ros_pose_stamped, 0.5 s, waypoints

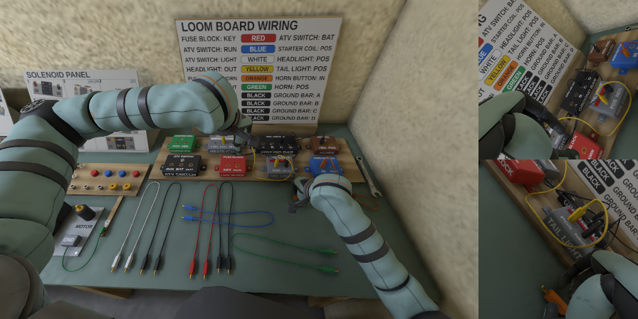R 469 -70 6, 0 0 -100, 95 31 0, 11, tips 14 23 90, 14 56 92, 5 36 62. L 452 101 212, 1 0 -100, -98 17 -1, 12, tips 12 -21 105, 13 -56 105, 5 -37 63. Base. Head 14 43. Camera 119 20 545, 64 18 -74, 24 -97 -2
right_pose: {position: {x: 0.4685, y: -0.0702, z: 0.0062}, orientation: {x: 0.588, y: 0.809, z: -0.001, w: 0.002}}
right_gripper: {position: 0.0106}
right_thumb: {thumb_x: 0.0141, thumb_y: 0.0232, thumb_z: 0.0902}
right_index: {index_x: 0.0142, index_y: 0.0564, index_z: 0.0922}
right_middle: {middle_x: 0.0051, middle_y: 0.0365, middle_z: 0.0622}
left_pose: {position: {x: 0.4518, y: 0.1011, z: 0.2119}, orientation: {x: -0.642, y: 0.766, z: -0.004, w: 0.002}}
left_gripper: {position: 0.0125}
left_thumb: {thumb_x: 0.0125, thumb_y: -0.0214, thumb_z: 0.1045}
left_index: {index_x: 0.0130, index_y: -0.0564, index_z: 0.1050}
left_middle: {middle_x: 0.0053, middle_y: -0.0366, middle_z: 0.0629}
base: {forward: 0.0000, left: 0.0000, turn_left: 0.000}
head: {pan: 0.243, tilt: 0.751}

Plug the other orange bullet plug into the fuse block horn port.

right_pose: {position: {x: 0.4686, y: -0.0694, z: -0.0031}, orientation: {x: 0.588, y: 0.809, z: 0.000, w: 0.001}}
right_gripper: {position: 0.0070}
right_thumb: {thumb_x: 0.0152, thumb_y: 0.0272, thumb_z: 0.0902}
right_index: {index_x: 0.0153, index_y: 0.0511, index_z: 0.0916}
right_middle: {middle_x: 0.0051, middle_y: 0.0366, middle_z: 0.0622}
left_pose: {position: {x: 0.4519, y: 0.1011, z: 0.2119}, orientation: {x: -0.642, y: 0.766, z: -0.004, w: 0.002}}
left_thumb: {thumb_x: 0.0130, thumb_y: -0.0219, thumb_z: 0.1039}
left_index: {index_x: 0.0128, index_y: -0.0568, index_z: 0.1051}
left_middle: {middle_x: 0.0052, middle_y: -0.0366, middle_z: 0.0630}
